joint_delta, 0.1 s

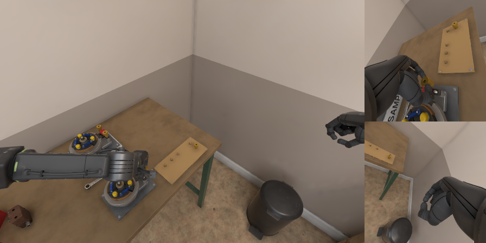R joints 123 101 -110 115 92 -66 -3, 420 -428 291, 0 0 -100, 95 31 0, 0, tips 15 32 90, 16 47 92, 5 37 62, -8 34 55, -18 33 50. L joints 79 46 -109 121 30 -66 88, 470 123 97, 0 0 -100, -99 11 0, 8, tips 15 -24 91, 15 -51 91, 6 -38 53, -9 -36 47, -18 -35 43. Torso joints 766. Base. Camera 135 -4 642, 73 -2 -68, -3 -100 0

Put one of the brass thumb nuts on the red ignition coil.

R500499500500499500501500t500500500i500500500m500500500l500500500 L485524497505487523480492t501496498i501504498m500500500r500500500l501501501 B500500500
